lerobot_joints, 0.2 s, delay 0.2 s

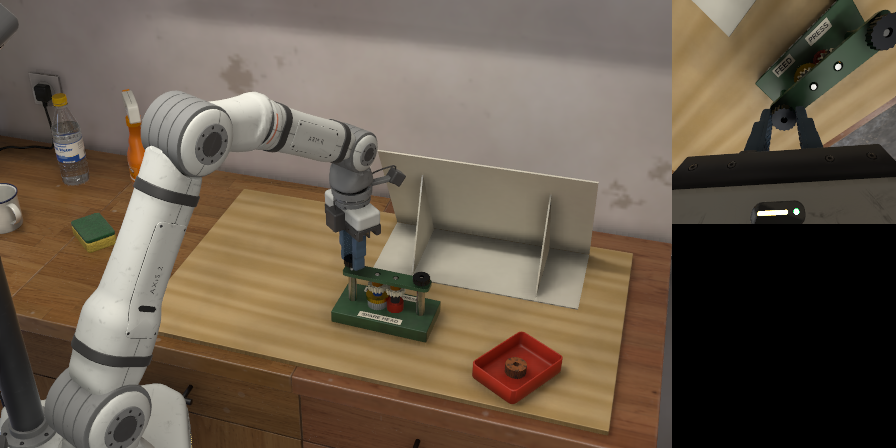R joints -38 27 95 0 58 -162, 490 339 131, 0 0 -100, 35 -94 0, 28. Torso joints 518. Base. Camera 230 -961 1077, 15 82 -55, 98 -19 -2
{"j1.pos": -38.2, "j2.pos": 26.7, "j3.pos": 95.3, "j4.pos": 0.2, "j5.pos": 58.0, "j6.pos": -162.4, "grip.pos": 25, "t1.pos": 517.5, "forward.pos": 0.0, "left.pos": 0.0, "turn_left.pos": 0.0}

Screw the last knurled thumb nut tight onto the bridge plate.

{"j1.pos": -38.1, "j2.pos": 27.3, "j3.pos": 95.6, "j4.pos": 0.2, "j5.pos": 57.0, "j6.pos": -162.5, "grip.pos": 21, "t1.pos": 517.5, "forward.pos": 0.0, "left.pos": 0.0, "turn_left.pos": 0.0}
